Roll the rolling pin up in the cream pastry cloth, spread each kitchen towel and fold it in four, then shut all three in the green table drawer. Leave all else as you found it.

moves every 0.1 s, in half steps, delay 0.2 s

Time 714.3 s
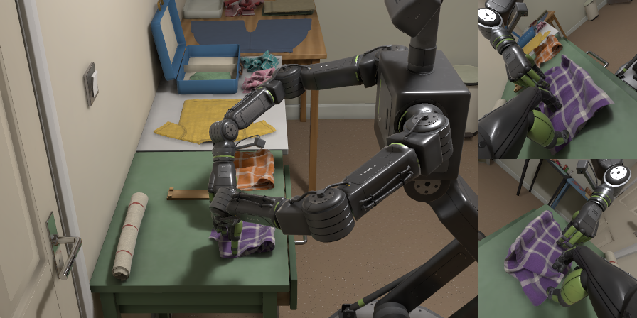C530 R486760622500600499498499400036t515521624i524572625m507572625r491540566l479539560e531696702 L489760588500600502503502400045t515483625i524424625m506424625r491460566l479461559e539689516

Lm500504500
Rt500505500i500495500m500496500 Lt500494500i500505500m500505500
Rt500504500i500495500m500496500 Lt500494500i500506500m500505500
Rt500504500i500495500m500496500 Lm500505500
Rt500504500i500494500m500496500 Lt500494500i500506500m500505500
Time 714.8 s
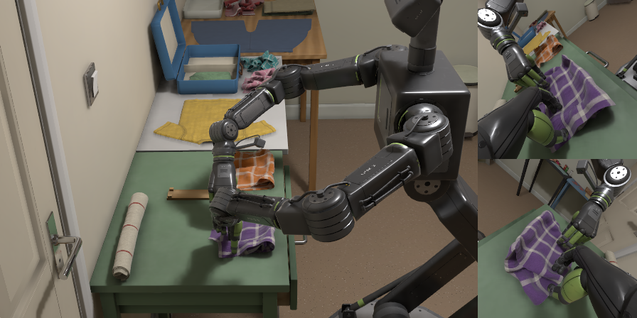C530 R486760622500600499498499400025t515527624i524567626m507567625r491540566l479539560e531696702 L488760589500600502503502400037t515480625i524427626m506428625r491460566l479461559e539689516

Rt500504500i500494500m500495500 Lt500494500i500506500m500505500
Rt500504500i500494500m500495500 Lt501494500i500507500m500505500
Rt500504500i500494500m500495500 Lt501494500i500507500m500505500
Rt500504500i500494500m500495500 Lt500494500i499508500m500505500
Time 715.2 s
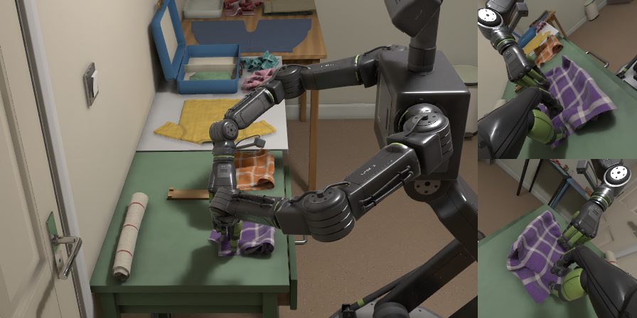C530 R486760622500600499498499400014t515532624i524559626m507562625r491540566l479539560e531696702 L488760589499600502503502400026t514474625i524432626m506433625r491460566l479461559e539689516

Rt500504500i500494499m500495500 L504510496t500494499i499508499m500505500
Rt500504500i500493499m500495500 Lt500493499i499503499m500506500
Rt500505500i500494499m500495500 L504510496m500506500
Rt499505500m500495500 Lt500495499i500501499m500506499
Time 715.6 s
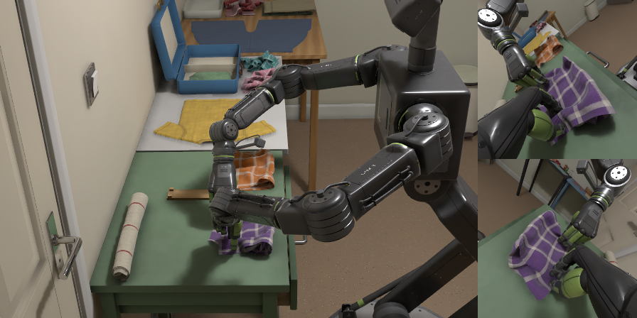C530 R486760622500600499498499400002t516537624i524552626m507555625r491540566l479539560e531696702 L488760589499600502503502400014t515468625i524438626m506439626r491460566l479461559e539690516

Rt499505500m500495500 Lt500495500m500501499
Rt500506500i499496499m500495500 Lt500494500
hold
Rt500507498i498495498m499496498 Lt501493497i499504499m499505498r500500499
